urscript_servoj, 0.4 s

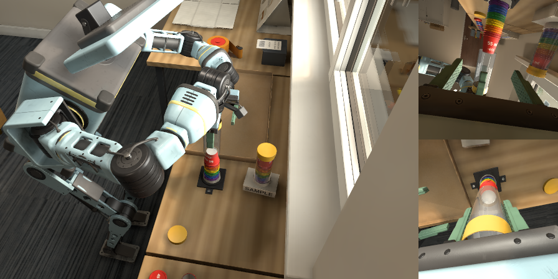R joints 136 29 -87 99 105 -98 71, 492 -107 212, -1 0 -100, 0 -100 0, 55. L joints 88 44 -63 107 130 -39 118, 491 25 162, 0 -98 -18, 100 0 0, 90. Torso joints 340. Base. Camera 614 -846 1002, -12 67 -73, 98 17 0
servoj([2.3797, 0.5034, -1.5187, 1.7277, 1.8368, -1.7067, 1.2459]) # right
rq_move(129) # right
servoj([1.5378, 0.7737, -1.0929, 1.8741, 2.2716, -0.6885, 2.0601]) # left
rq_move(46) # left
set_torso([0.340])
set_base([0.000, 0.000, 0.0000])

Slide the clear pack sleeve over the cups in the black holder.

servoj([2.3146, 0.5120, -1.5491, 1.7637, 1.7746, -1.6619, 1.2593]) # right
rq_move(136) # right
